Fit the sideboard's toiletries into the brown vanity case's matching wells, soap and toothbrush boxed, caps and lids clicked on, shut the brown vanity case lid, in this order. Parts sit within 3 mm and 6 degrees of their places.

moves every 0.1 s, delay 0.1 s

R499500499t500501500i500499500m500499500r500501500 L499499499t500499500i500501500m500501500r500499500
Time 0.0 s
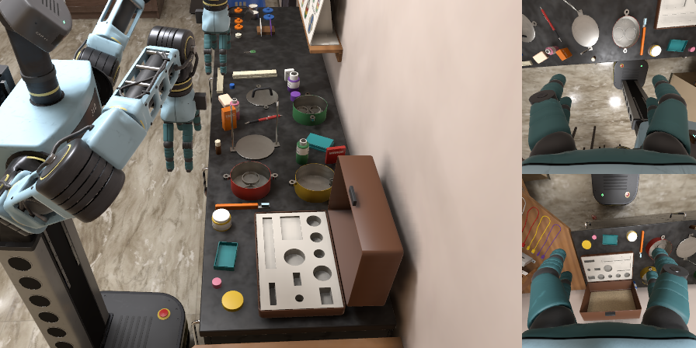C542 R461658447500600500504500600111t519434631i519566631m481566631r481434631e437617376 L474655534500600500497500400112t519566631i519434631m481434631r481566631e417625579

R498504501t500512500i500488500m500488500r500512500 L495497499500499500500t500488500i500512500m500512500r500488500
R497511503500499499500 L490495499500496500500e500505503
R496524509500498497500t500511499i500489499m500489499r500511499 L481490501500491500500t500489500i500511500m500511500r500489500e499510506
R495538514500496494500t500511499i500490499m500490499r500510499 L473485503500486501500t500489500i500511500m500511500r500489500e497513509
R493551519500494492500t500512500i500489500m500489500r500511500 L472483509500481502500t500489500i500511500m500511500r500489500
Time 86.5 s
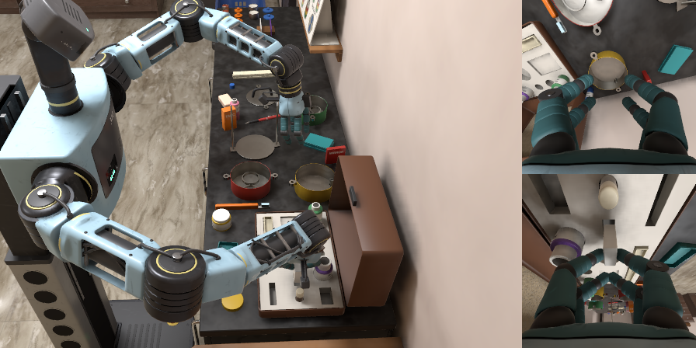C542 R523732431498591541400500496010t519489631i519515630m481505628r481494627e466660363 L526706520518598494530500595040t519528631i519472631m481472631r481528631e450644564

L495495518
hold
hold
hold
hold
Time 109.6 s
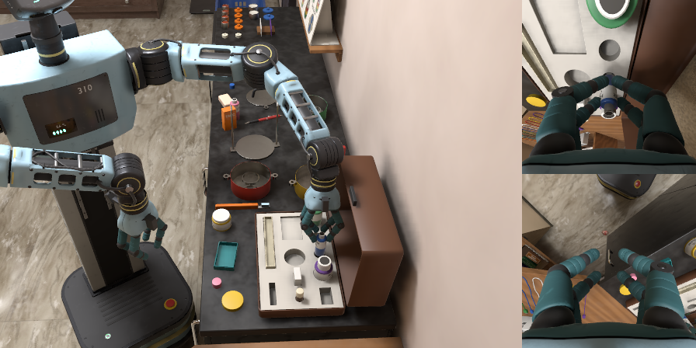C542 R435718429500600500557500582024t519480631i519520631m481520631r481480631e363638414 L538732450501597474600500505000t518509627i519495626m481482630r481518630e500659528

L499515501t500503502i500497502m500512496r500488496
L498512501t500509503i500488504m500502499r500497499
L498508501500500500500i500488504
Lt500502500i500497501m500509497r500491497
Lt500492497i500511496m500519493r500482493
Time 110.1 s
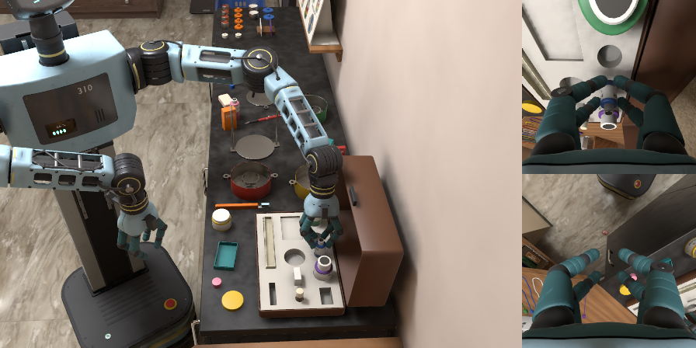C542 R435718429500600500557500582024t519480631i519520631m481520631r481480631e363638414 L538738450501597474600500505011t518515629i519488628m481481631r481519631e500661527

Lt500488495i500518492m500524490r500477490
Li500514493m500523490
Lt500496499i500507497m500521491r500478491
Lt500503502i500496502m500512496r500488496
Rt500498500i500502500m500503500r500497500 Lt500508503i500488504m500503499r500496499
Rt500492500i500508500m500508500r500492500 Lt500510503i500486504m500501500r500499500
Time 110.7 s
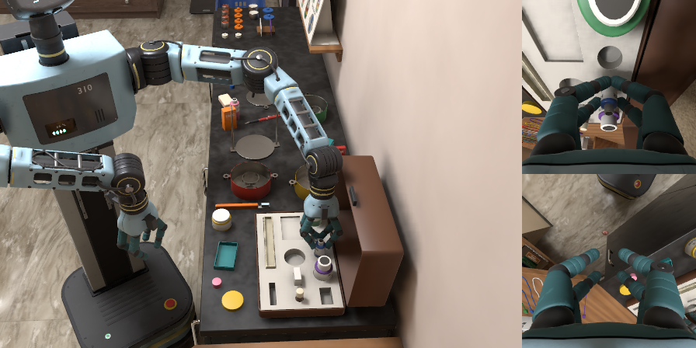C542 R435718429500600500557500582024t519480631i519520631m481520631r481480631e363638414 L538738450501597474600500505000t518509627i519496626m481482630r481518630e500661527

Rm500508500r500492500 Lt500516503i500481504m500492501r500507501
Lt500519502i500478503m500485501r500515501
Lt500517500i500481501m500484500r500516500
Lt500510500
hold
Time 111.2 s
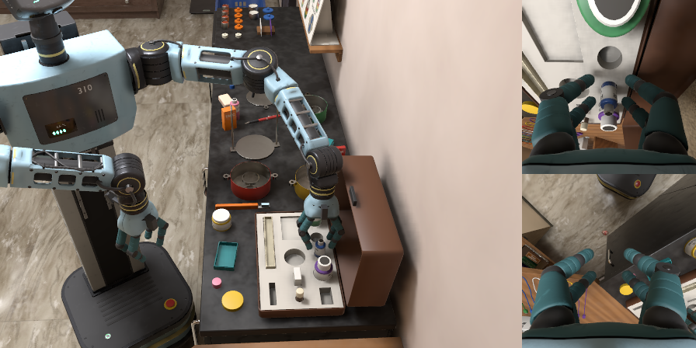C542 R435718429500600500557500582039t519472631i519528631m481528631r481472631e363638414 L538738450501597474600500505046t518532631i519470631m481470632r481530632e500661527

hold
hold
R494498503 L499495501
R489497507 L499490501
R478493514 L497480500500501500500
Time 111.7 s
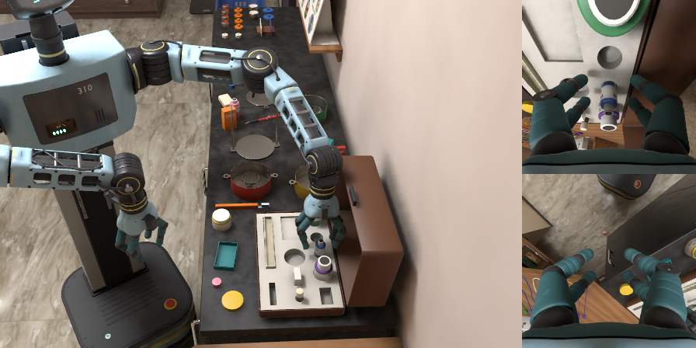C542 R434718429500600500557500582040t519472631i519528631m481528631r481472631e363638414 L538738450501597474600500505056t518536631i519464631m481464631r481536631e500661527

R466490522 L493470500
R458487527e474481497 L482464499499504500500
R454486530 L468463497498507500500
R461488526 L455465496498513500500
R471491519 L445468493497517501500e499487516
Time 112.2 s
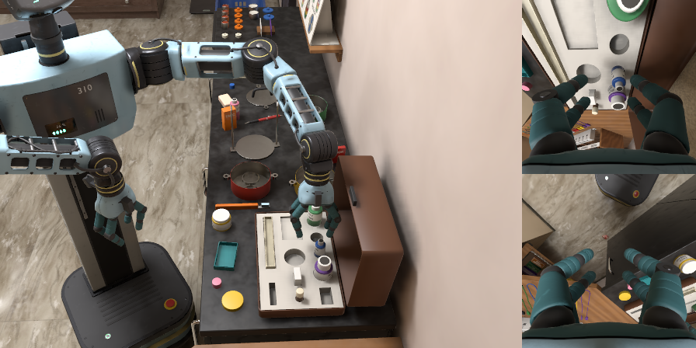C542 R420713438501600500557500582040t519472631i519528631m481528631r481472631e354632412 L532725449500596473600500499056t518536631i519464631m481464631r481536631e500657532

R483495510 L441472492496521501500
R492498504 L441475491496523502500
L444478492496524502500
L446479492496524502500
L448480492495524503500
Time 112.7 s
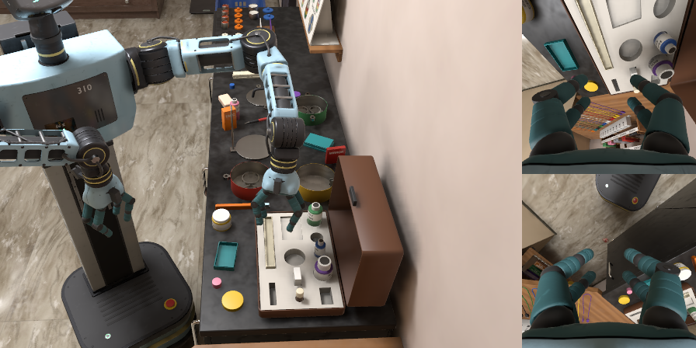C542 R414712442500600500557500582040t519472631i519528631m481528631r481472631e349629412 L508714446490595469595500469056t518536631i519464631m481464631r481536631e500653537

L449481492495524503500
L450481492496524503500
L451482491496525503500
L451482491496525504500
L451482491496524504500e499494484
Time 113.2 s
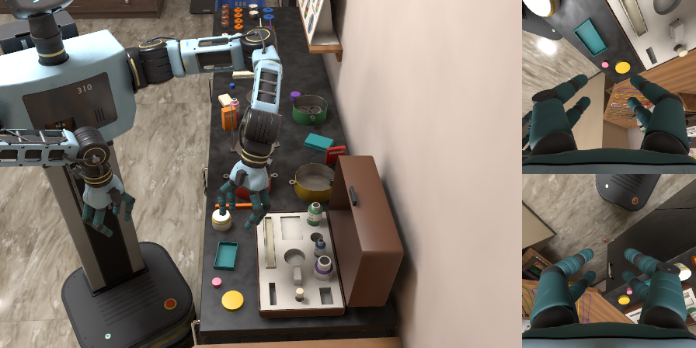C542 R414712442500600500557500582040t519472631i519528631m481528631r481472631e349630412 L487706442476592469579500438056t518536631i519464631m481464631r481536631e499652536

L449482491497524504500e498492480
L447481490497524504500e497491476
L444480490497524504500
L442479489497523505500
L440479488498521504500
